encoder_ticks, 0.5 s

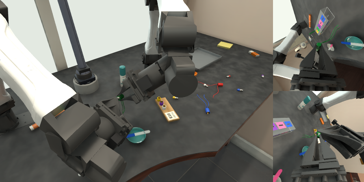R joints 26 31 96 61 14 13, 286 -5 133, -45 86 -23, 22 36 91, 9. L joints 30 18 94 64 35 -28, 275 29 128, -38 -72 -58, 70 19 -69, 13. Camera 623 -146 447, -66 43 -61, 54 84 0
2341,2406,3135,2743,2203,2196,9,2390,2250,3123,2781,2452,1733,13

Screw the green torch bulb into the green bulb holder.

2328,2385,3254,2710,2200,2807,5,2390,2250,3123,2781,2452,1733,3
